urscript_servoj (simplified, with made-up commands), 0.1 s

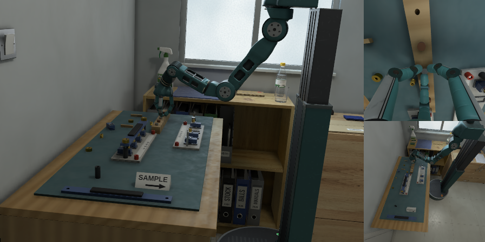R joints 10 27 87 -17 -78 -155, 571 -122 907, 1 0 -100, -80 60 -1, 13, tips 0 -14 152, 13 8 152, -12 7 152. Torso joints 713. Base. Camera 302 1755 1409, 9 -96 -27, -99 -10 5
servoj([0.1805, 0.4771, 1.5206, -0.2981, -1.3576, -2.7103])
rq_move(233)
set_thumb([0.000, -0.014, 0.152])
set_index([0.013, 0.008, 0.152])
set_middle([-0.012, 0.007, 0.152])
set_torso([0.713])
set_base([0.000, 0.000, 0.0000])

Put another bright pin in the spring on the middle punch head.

servoj([0.1807, 0.4769, 1.5191, -0.2972, -1.3573, -2.7098])
rq_move(255)
set_thumb([0.000, -0.005, 0.148])
set_index([0.001, 0.001, 0.145])
set_middle([0.000, 0.001, 0.145])
set_base([0.000, 0.000, 0.0001])
